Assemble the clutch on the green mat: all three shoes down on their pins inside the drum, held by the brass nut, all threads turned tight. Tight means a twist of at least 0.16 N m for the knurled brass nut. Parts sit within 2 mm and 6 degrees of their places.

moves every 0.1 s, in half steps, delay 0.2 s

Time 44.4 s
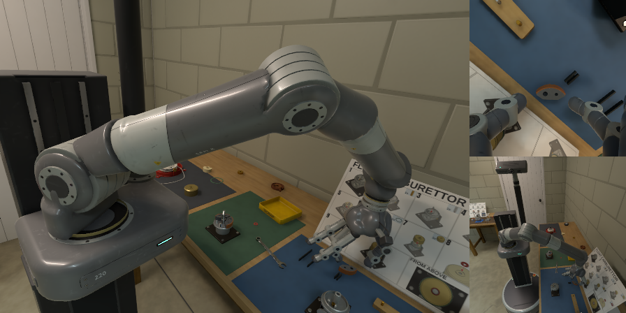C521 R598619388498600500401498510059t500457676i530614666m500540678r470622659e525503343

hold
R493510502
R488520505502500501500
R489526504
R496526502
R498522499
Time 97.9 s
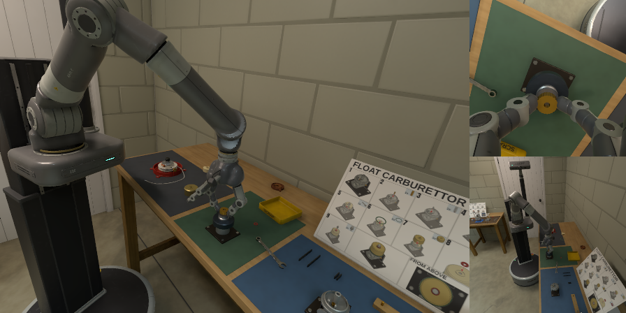C521 R503609423500600500429500570023t500475675i530614666m500521678r470610669e427477407

R500498500500600500500i500493504r500501499
R500498500500600500500i500493504
R500498500500602500500i500492504
R500498500500602500500i500493504
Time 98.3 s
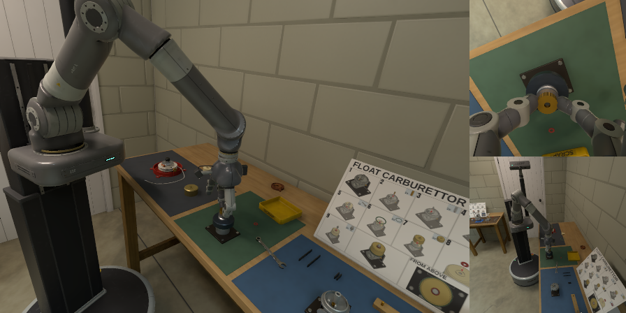C521 R503609423500600500489500599023t500475675i530607670m500521678r470607671e428475414

R500498500500600500500i500494503
R500498500500600500500i500494503r500504497
R501498498500600500500
R501498498500602500500
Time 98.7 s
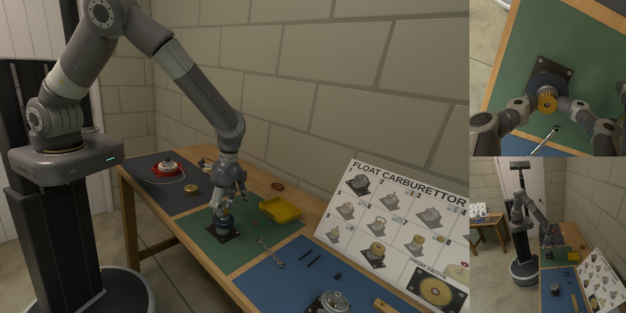C521 R503609423500600500562500578023t500475675i530599675m500521678r470603673e429474421

R501498498500602500500
R501498498500600500500
R500498500500600500500
R500498500500602500500
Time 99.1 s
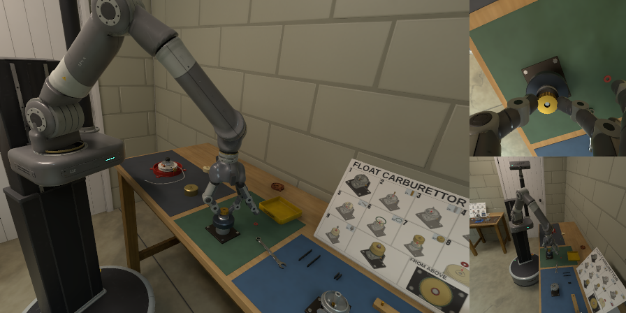C521 R503609423500600500600500502023t500475675i530596676m500521678r470601674e430473428

R498500499500600500500
R498498499500600500500
R498498499500600500500
R498500499500602500500
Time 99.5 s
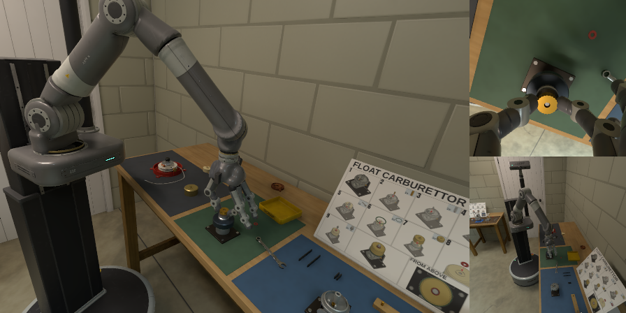C521 R503609423500600500579500439023t500475675i530596676m500521678r470601674e431473435

R498498499500602500500
R498498499500600500500
R498500499500600500500
R498498499500600500500
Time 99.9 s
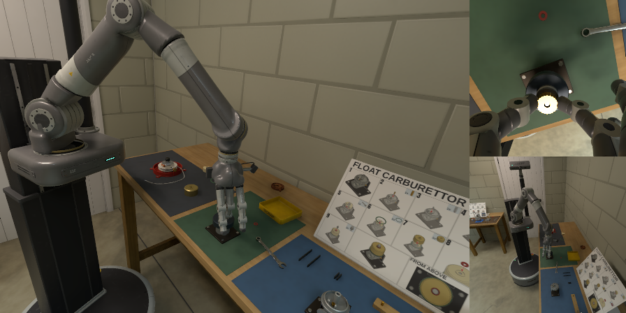C521 R503609423500600500512500401023t500475675i530596676m500521678r470601674e432474443

R498498499502600501500
R498500499502602501500
R499500502500602500500
R499498502499600502500
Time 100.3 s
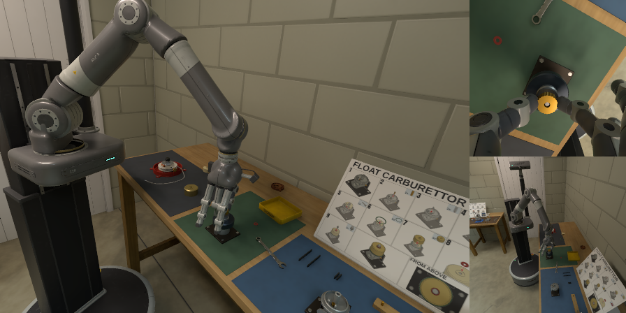C521 R503609423500600501432501427023t500475675i530596676m500521678r470601674e433476451

R499498502500598500500
R499500502500588500500
R500498500500576500500
R500498500500570500500
